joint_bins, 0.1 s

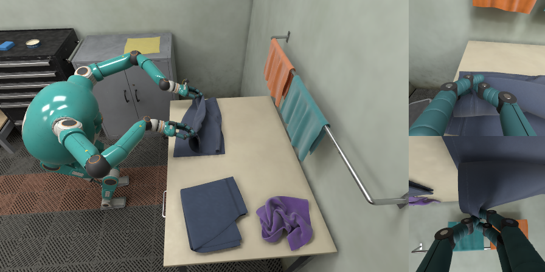R joints 108 88 -71 120 31 -64 -6, 677 -284 937, 92 -8 -39, 10 100 1, 0, tips 0 -3 145, 12 7 148, -12 -1 146. L joints 124 52 -90 88 -150 55 -2, 783 76 893, 91 -9 -40, -9 -100 1, 0, tips 0 -2 143, 12 4 144, -12 -16 144. Torso joints 304. Base. Camera 602 -1091 1802, 12 66 -74, 98 -18 0

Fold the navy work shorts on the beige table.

134 125 128 118 138 129 117 0 128 128 128 128 128 128 128 128 128 130 126 129 121 132 125 123 0 128 128 128 128 128 128 128 128 128 128 128 128 128
